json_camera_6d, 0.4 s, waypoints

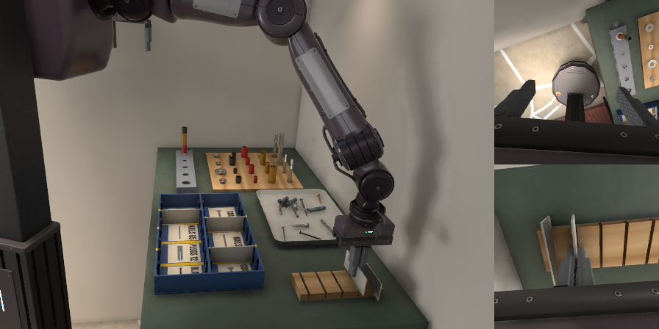R 230 223 886, -7 93 37, -99 0 -17, 2. L -379 -387 1362, -6 93 37, 97 15 -20, 110. Base. Camera 571, 6 -93 -37
{"right": {"position": [0.230, 0.223, 0.886], "rotation": [0.158, 0.375, -0.914, -0.985, -0.002, -0.171], "gripper": 0.002}, "left": {"position": [-0.379, -0.387, 1.362], "rotation": [0.243, -0.348, 0.906, 0.968, 0.149, -0.202], "gripper": 0.110}, "base": [0.000, 0.000, 0.000]}

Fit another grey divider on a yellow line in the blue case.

{"right": {"position": [0.185, 0.169, 0.883], "rotation": [0.336, 0.370, -0.866, -0.940, 0.072, -0.334], "gripper": 0.000}, "left": {"position": [-0.380, -0.387, 1.361], "rotation": [0.242, -0.349, 0.905, 0.968, 0.147, -0.202], "gripper": 0.110}, "base": [0.000, 0.000, 0.000]}
